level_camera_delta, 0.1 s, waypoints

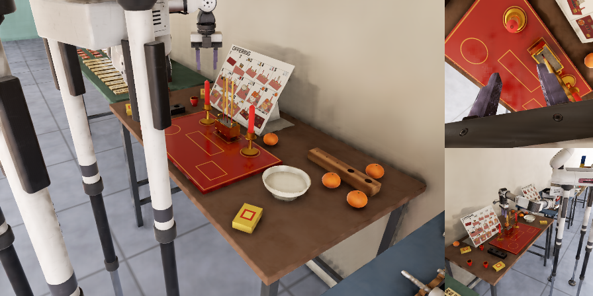R -55 360 1233, 0 100 1, 100 0 8, 49. Base. Camera 631, 0 50 87, 100 -1 0

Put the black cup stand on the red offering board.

R431539551500536501532 B500500500
